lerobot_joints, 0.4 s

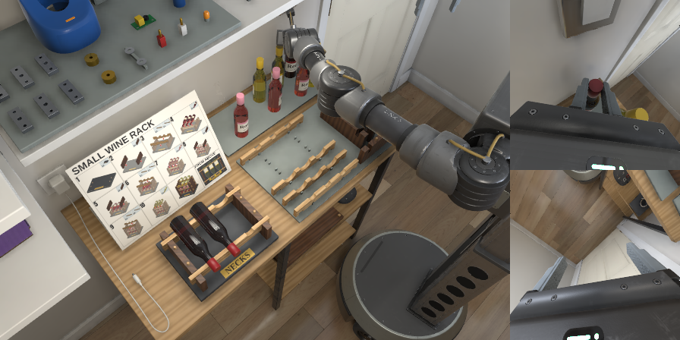R joints 141 54 -142 119 -71 21 -172, 432 -421 290, 0 0 -100, 68 74 0, 110. L joints 82 -7 -97 33 -27 13 -99, 778 -116 199, 46 -67 -59, -83 -56 0, 24. Torso joints 876. Base. Camera 135 903 1216, 34 -42 -84, -78 -62 0
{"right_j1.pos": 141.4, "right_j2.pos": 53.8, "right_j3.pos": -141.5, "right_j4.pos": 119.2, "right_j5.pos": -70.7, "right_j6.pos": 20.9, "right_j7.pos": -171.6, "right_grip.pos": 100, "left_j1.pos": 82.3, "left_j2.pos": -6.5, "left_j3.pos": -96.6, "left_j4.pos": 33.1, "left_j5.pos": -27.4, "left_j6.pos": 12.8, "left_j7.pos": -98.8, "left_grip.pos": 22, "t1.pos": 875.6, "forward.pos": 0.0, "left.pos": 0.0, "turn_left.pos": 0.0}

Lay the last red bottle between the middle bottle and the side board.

{"right_j1.pos": 141.4, "right_j2.pos": 53.8, "right_j3.pos": -141.5, "right_j4.pos": 119.3, "right_j5.pos": -70.7, "right_j6.pos": 20.9, "right_j7.pos": -171.5, "right_grip.pos": 100, "left_j1.pos": 85.5, "left_j2.pos": -0.7, "left_j3.pos": -92.9, "left_j4.pos": 47.6, "left_j5.pos": -29.0, "left_j6.pos": 2.7, "left_j7.pos": -94.8, "left_grip.pos": 0, "t1.pos": 875.8, "forward.pos": 0.0, "left.pos": 0.0, "turn_left.pos": 0.0}
